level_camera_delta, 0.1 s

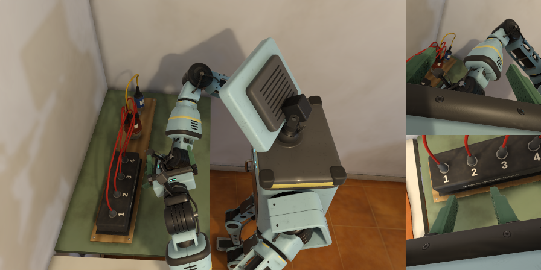R -131 1034 607, -62 79 2, 3 -1 100, 50. L -37 732 516, -19 7 98, 96 -19 20, 110. Base. Camera 1266, 7 77 63, 100 -9 0

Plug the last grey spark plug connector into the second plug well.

done
